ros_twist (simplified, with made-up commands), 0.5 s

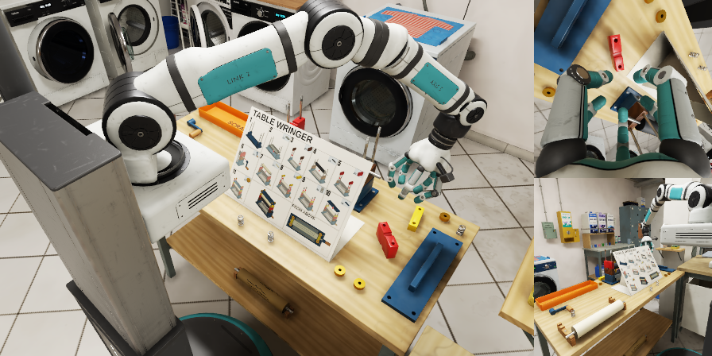R 569 -340 187, -26 19 -95, 23 96 13, 59, tips 0 -38 147, 36 -11 147, 22 31 146, -22 31 146, -35 -11 146. Base. Camera -219 -546 879, 56 50 -67, 66 -75 -1

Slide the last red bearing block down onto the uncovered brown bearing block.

twist: {linear: {x: -0.056, y: -0.018, z: -0.165}, angular: {x: 0.31, y: -0.12, z: 0.71}}
gripper: {position: 0.060}
thumb: {thumb_x: 0.000, thumb_y: 0.000, thumb_z: 0.000}
index: {index_x: 0.000, index_y: 0.000, index_z: 0.000}
middle: {middle_x: 0.000, middle_y: 0.000, middle_z: 0.000}
ring: {ring_x: 0.000, ring_y: 0.000, ring_z: 0.000}
little: {little_x: 0.000, little_y: 0.000, little_z: 0.000}
cmd_vel: {linear: {x: 0.000, y: 0.000}, angular: {z: 0.000}}
